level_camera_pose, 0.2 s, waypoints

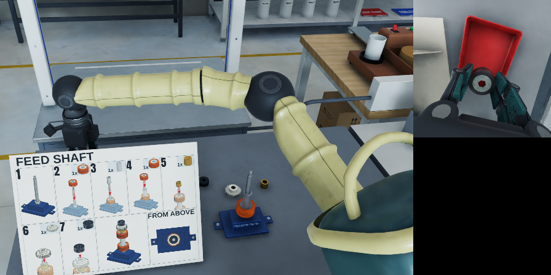R -309 751 836, 1 100 0, 9 0 100, 48. Base. Camera 850, 3 61 79, 100 -4 0
R423688459501600500509500600048 B500500500

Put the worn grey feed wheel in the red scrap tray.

R422691459500600500509500600038
